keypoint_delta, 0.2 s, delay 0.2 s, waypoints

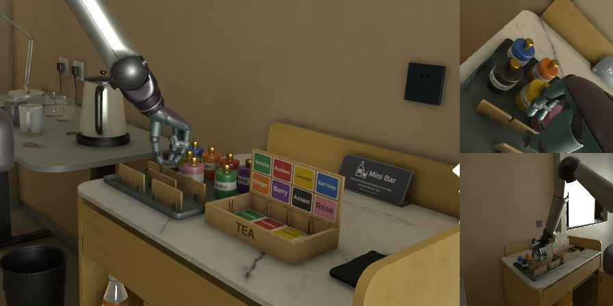R -127 343 1230, 0 100 0, 75 0 66, 21, tips 15 28 124, 23 62 126, 6 65 125, -10 40 66, -21 39 60. Base. Camera 417, 1 25 97, 100 -5 0

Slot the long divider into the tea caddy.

R499530500512501509490501491t500506500i500490500m500492500r500500500l500499500 B500500500
